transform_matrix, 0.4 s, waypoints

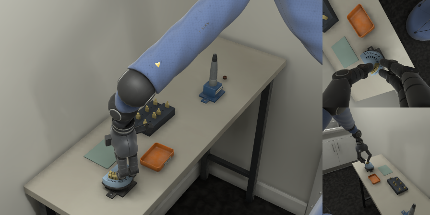R 665 192 106, 19 -8 -98, -91 35 -21, 13, tips 0 -18 177, 15 17 178, -15 17 178. Base. Camera -181 796 1126, 59 -52 -62, -67 -75 0
matrix: -0.358 -0.913 0.193 0.665 -0.934 0.349 -0.081 0.192 0.007 -0.209 -0.978 0.106; gripper: 0.013; thumb: 0.000 -0.018 0.177; index: 0.015 0.017 0.178; middle: -0.015 0.017 0.178
base: 0.000 0.000 0.000

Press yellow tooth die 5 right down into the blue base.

matrix: -0.357 -0.914 0.191 0.660 -0.934 0.349 -0.077 0.196 0.004 -0.206 -0.979 0.106
